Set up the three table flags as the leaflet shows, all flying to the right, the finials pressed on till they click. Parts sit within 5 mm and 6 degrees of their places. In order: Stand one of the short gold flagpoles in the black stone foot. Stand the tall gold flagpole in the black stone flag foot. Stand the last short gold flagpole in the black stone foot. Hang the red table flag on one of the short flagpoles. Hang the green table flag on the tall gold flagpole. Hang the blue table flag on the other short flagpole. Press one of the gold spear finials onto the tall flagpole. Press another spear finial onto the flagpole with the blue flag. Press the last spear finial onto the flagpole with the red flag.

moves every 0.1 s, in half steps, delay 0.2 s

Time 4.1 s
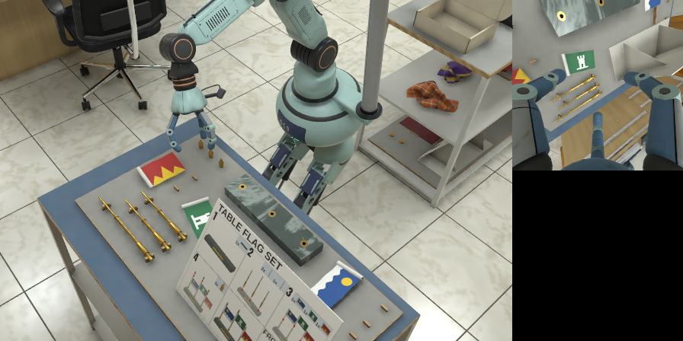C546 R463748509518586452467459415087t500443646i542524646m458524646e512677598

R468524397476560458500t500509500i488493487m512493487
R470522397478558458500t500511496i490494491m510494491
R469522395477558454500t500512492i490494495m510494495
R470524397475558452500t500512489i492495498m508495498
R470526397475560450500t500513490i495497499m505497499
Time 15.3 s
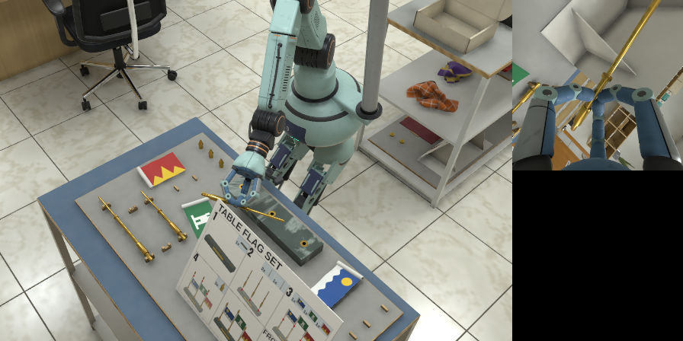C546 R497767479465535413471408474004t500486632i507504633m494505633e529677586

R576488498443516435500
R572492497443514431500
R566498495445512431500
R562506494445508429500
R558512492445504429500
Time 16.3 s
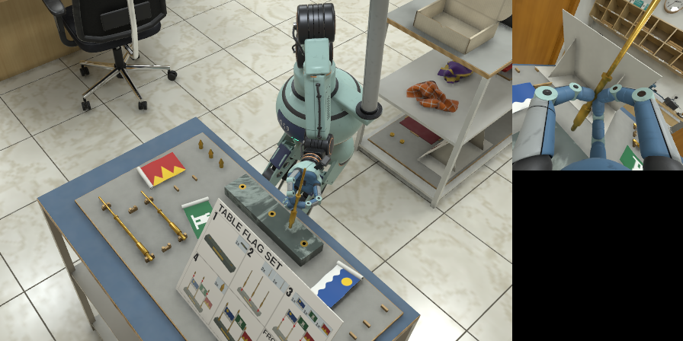C546 R532769478466490406406514532004t500486632i507504633m494505633e543693564

R502512500
hold
hold
hold
hold
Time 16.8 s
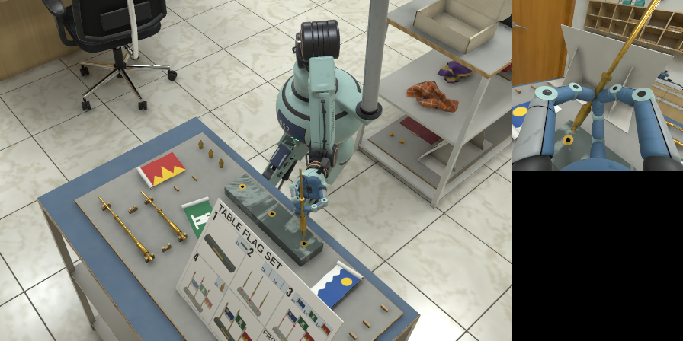C546 R533772478466488407407522531004t500486632i507504633m494505633e544697560

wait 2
R502514500500500496500
R502526500501500492500
R502530498
R502528500
R500526500
R502520498502500502500
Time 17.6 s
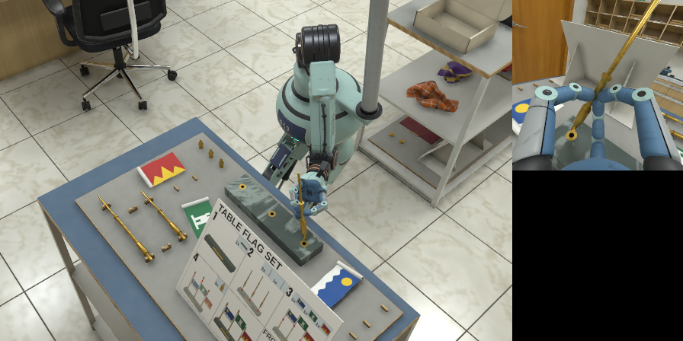C546 R534777478466490407408525531004t500486632i507504633m494505633e544701557

R505510493511500509500
R509502489518500514500
R513498487520500516500
R515500484522500516500
R511508487517500512500
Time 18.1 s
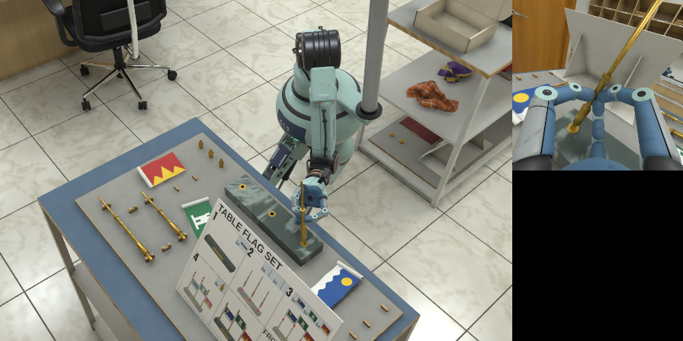C546 R536781476466496406406513533004t500486632i507504633m494505633e546700558

R505518493509500507500
R502522498
R500522500
R500514500
hold
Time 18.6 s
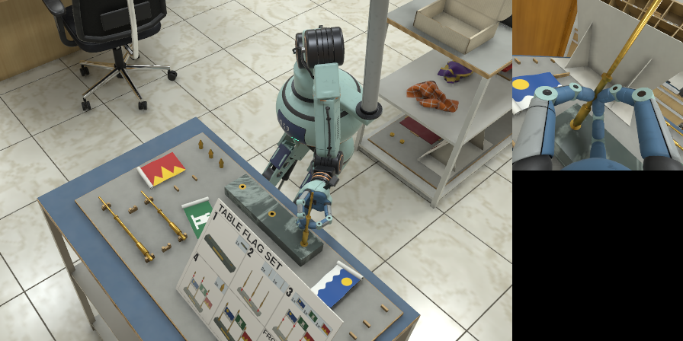C546 R537785474466502406406504534004t500486632i507504633m494505633e547702557

hold
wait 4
Rt500508494i489493490m511492490
Rt500502497i498498495m502498495
R500500502t500495500i508504499m491504499
Rt500492501i512507500m487506500
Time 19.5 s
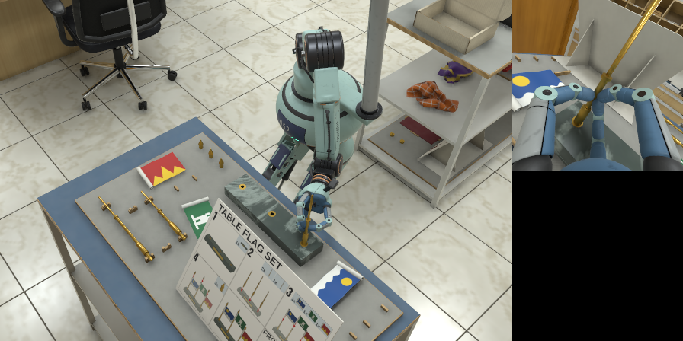C546 R537786474466502406406504534005t500486631i507505632m493505632e547702556

Rt500492502i513507502m486506502
Rt500496501i507504502m492504502
Rm498501501
hold
hold
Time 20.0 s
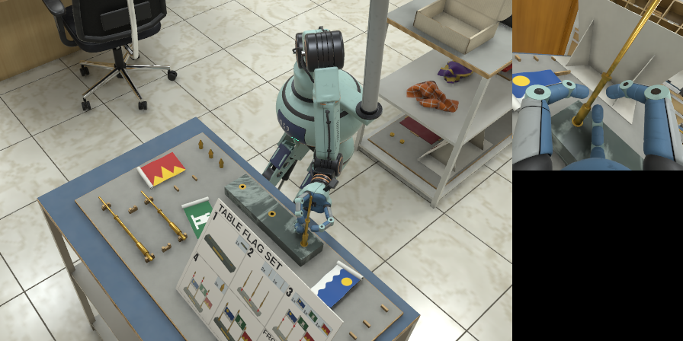C546 R537786474466502406406504534029t500478633i519511633m480511633e547702556

hold
R500500504
R503500508
R506498523502500504500
R506496544507500509500
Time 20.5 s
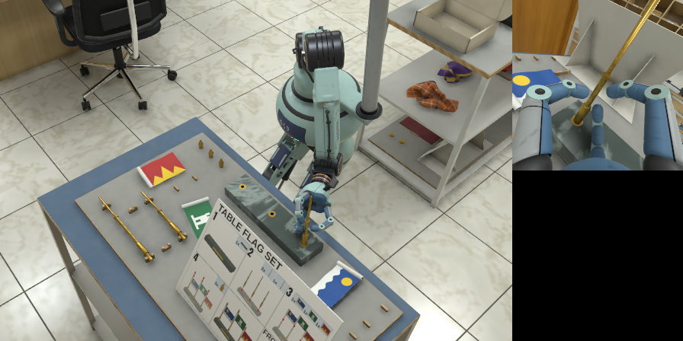C546 R538786476466502406406504534029t500478633i519511633m481511633e547702556

R487494550519498526500
R454492539539496550500
R426494520553492569500
R416496502558488573500
R417496496556482573500
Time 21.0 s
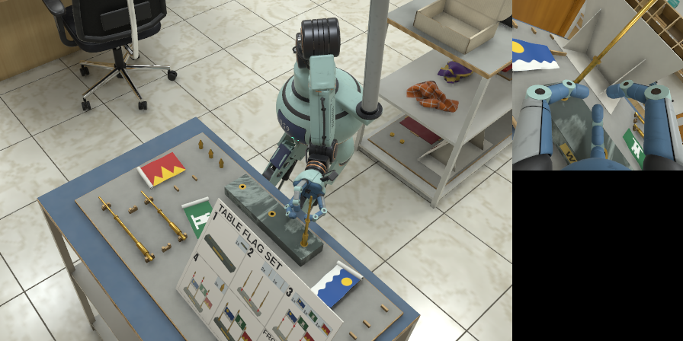C546 R527785485466516407414455524029t500478633i519511633m481511633e541693564

R415494496556478573500
R411492499555474571500
R410490503557470571500
R410492507557466571500
R412494509557464571500
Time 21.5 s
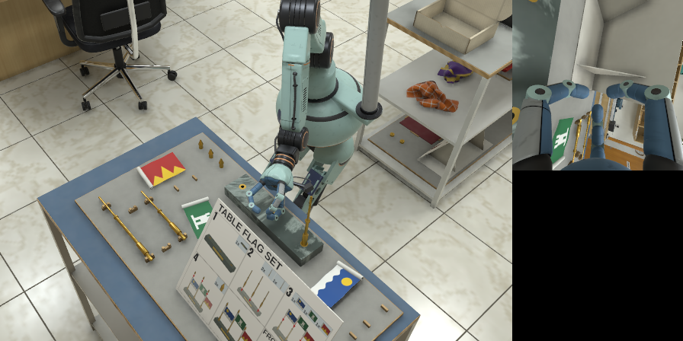C546 R505784484468537413457412479029t500478633i519511633m481511633e529684577

R414496507557460569500
R414498507557456567500
R414502507557454563500
R414502505556450561500
R414506503556448557500
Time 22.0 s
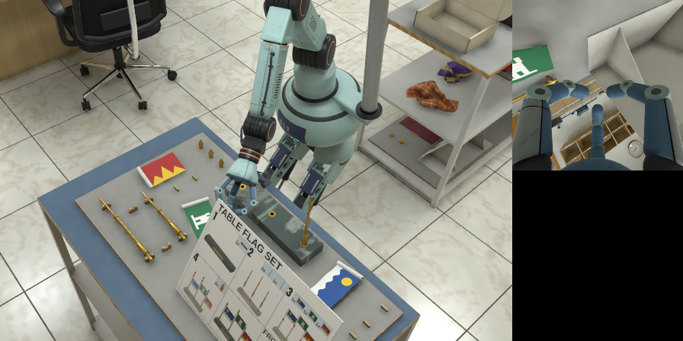C546 R479784485468560426538437432029t500478633i519511633m481511633e522681584

R414508503556446555500
R416508502555446551500
R422508506549450543500
R424506508544450540500
R422506508546444540500
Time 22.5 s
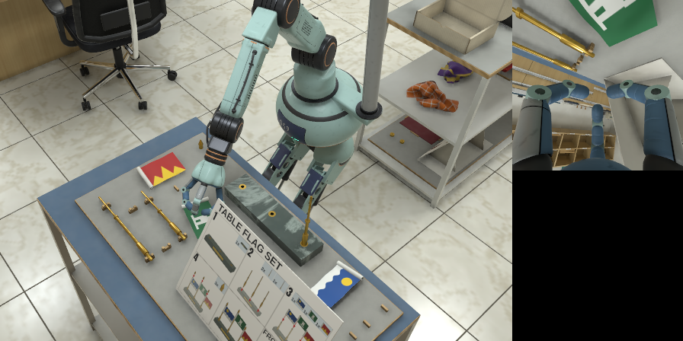C546 R457786486467576444586500449029t500478633i519511633m481511633e514686581

R418510508548440541500
R420514506549436543500
R422518502547434544500
R423524498546432542500
R427530497544434538500
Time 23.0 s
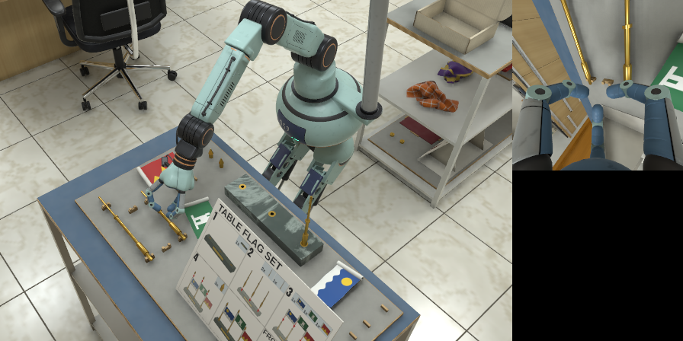C546 R438789487463583457590543506029t500478633i519511633m481511633e505697576

R439532494535448531500
R449534493524462524500
R469526493513480513500
R487518495
R498508496
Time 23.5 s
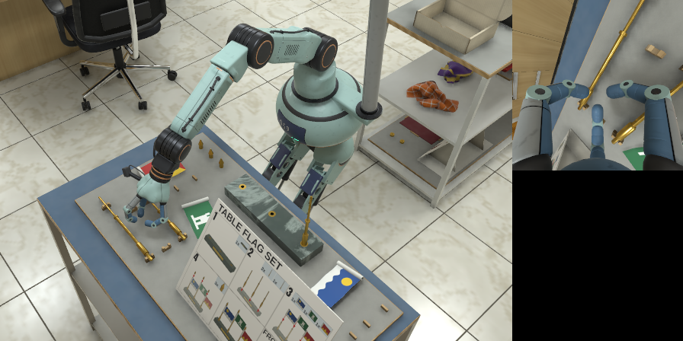C546 R422798486459584465565554554029t500478633i519511633m481511633e498711570

hold
hold
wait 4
R498508498
R493518495
R489530489
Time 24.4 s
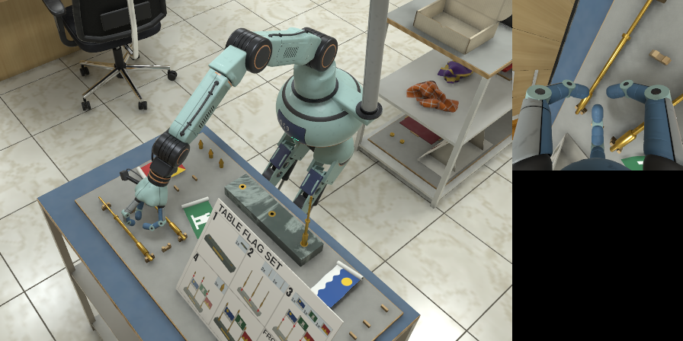C546 R422799485458584465564554554029t500478633i519511633m481511633e497713570

R487536487500498500500
R487534487
R489528489498500500500
R491520491
R493512495
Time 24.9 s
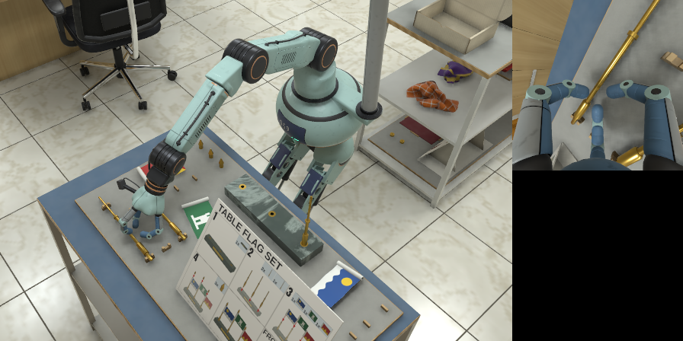C546 R419807482459584465564554554029t500478633i519511633m481511633e495722567

hold
hold
hold
Rt500506500i495497500m505497500
hold
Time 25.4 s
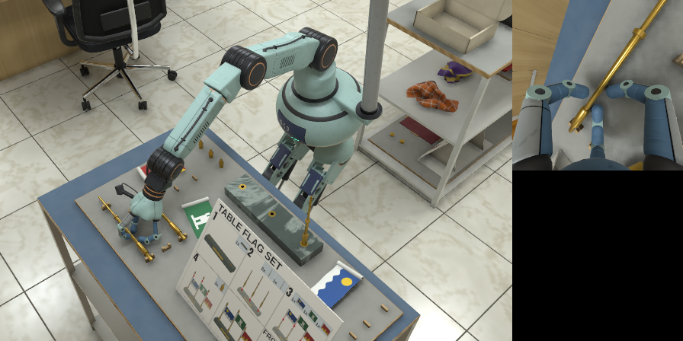C546 R418809481459584464564555554029t500478633i519511633m481511633e494724566

Rt500505500i495497500m505497500
Rt500504500i495497500m505497500
Rt500504500i495497500m505497500
Rt500504500i495497500m505497500
Rt500500499i495497499m505497499
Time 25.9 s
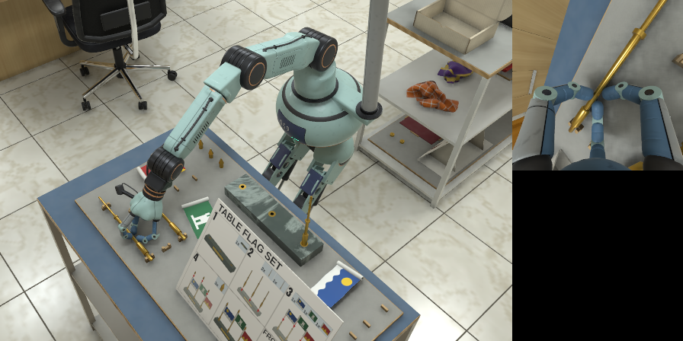C546 R418809481459584464564555554011t500486633i512507633m489507633e494724566

Rt500499499i495497499m505497499
Ri495496499m505496499
Ri495496499m505496499
Rt500502499i497497497m503497497
Rt500504498i496497495m504496495
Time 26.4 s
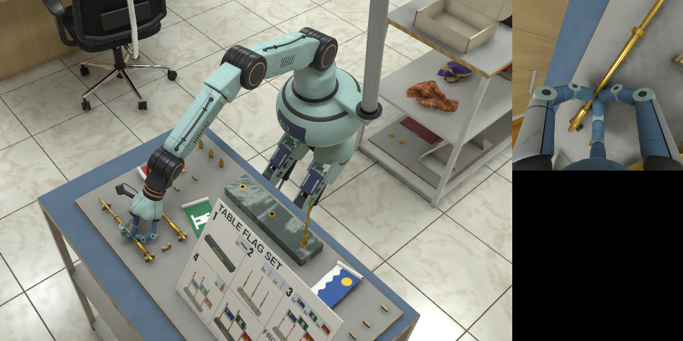C546 R418809481459584464564555554006t500485633i507505634m493505634e494724566

Rt500505498i495496495m505496495
hold
Rt500505498i494495495m506495495
Rt500506497i493494494m507494494
Rm508494494
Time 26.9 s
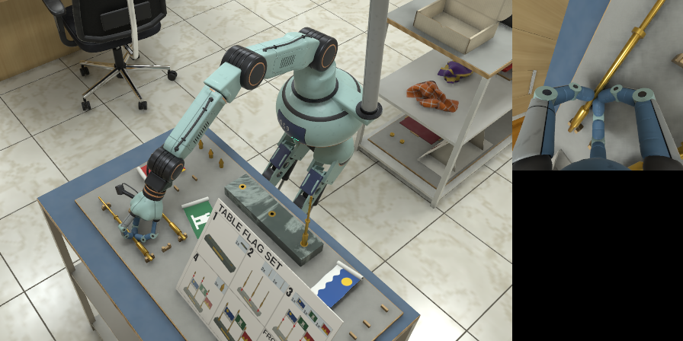C546 R418809481459584464564555554006t500486632i507506633m493506633e494724566

R498496498i492493493m508493493
R500492500t500507496i491493492m509493492
R500480500
R502462502t500508495i490492491m510492491
R500440500487512495500
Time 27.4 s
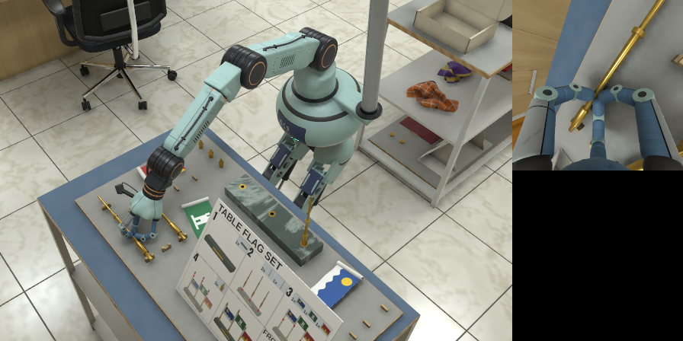C546 R418806481458584464564555554005t500486633i507506633m493506633e494723567

R495422494465534489500t500509494i488491490m512491490
R489412491446552483500
R485408493438558480500t500510493i488491489m512491488
R484410498433558477500
R486412501431556473500
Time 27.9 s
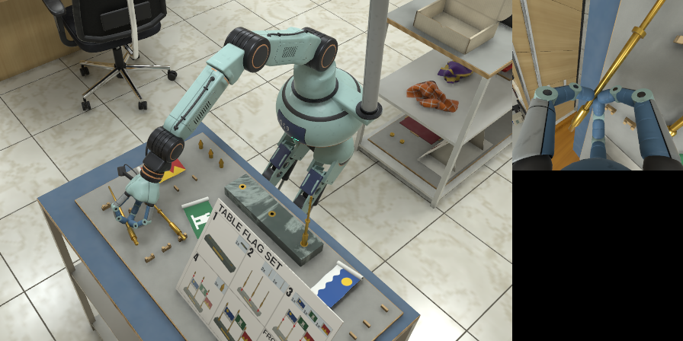C546 R416784479453572449583555501004t500486633i506506633m494505633e497709573

R492414503429556469500
R498420504428554467500
R505428508428550465500
R509440509430544465500
R515450511430542463500
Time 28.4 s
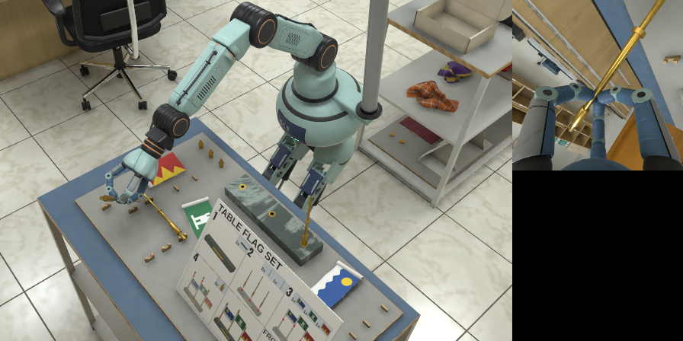C546 R414763480443551435579510439004t500486633i506506633m494505633e502696581

R519458512428540459500
R526462516423540455500
R536470517423538455500
R546478517425536453500
R558486516425532451500
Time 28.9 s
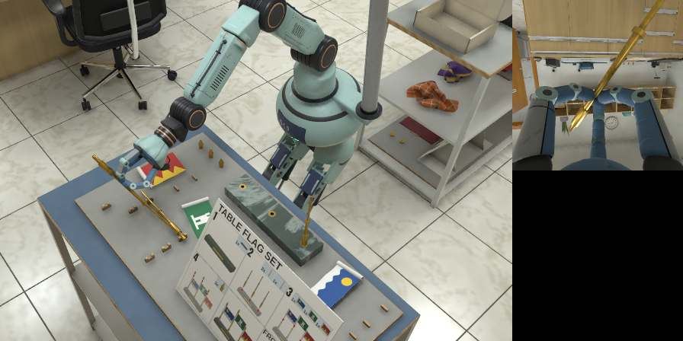C546 R422750485433527431537431437004t500486633i506505633m494505633e508687585

R570494513427528451500
R580500514429524451500
R590504513429522453500
R598506514431518453500
R602512514435514452500t500511493m512491488
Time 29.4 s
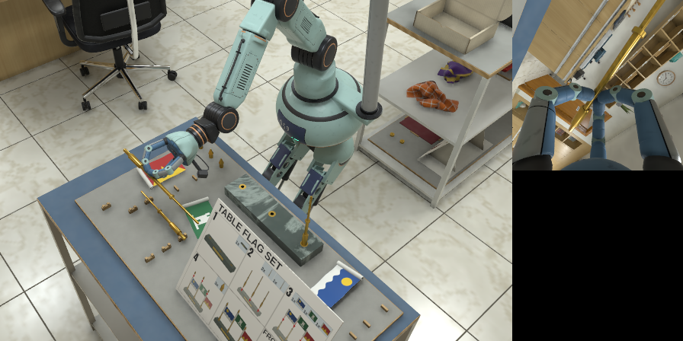C546 R440749489427516434490401488004t500486633i506505633m494505633e517681587

R602514516435510452500
R602520518437510454500
R601522520439508456500
R602526520439504456500
R601528520439502456500
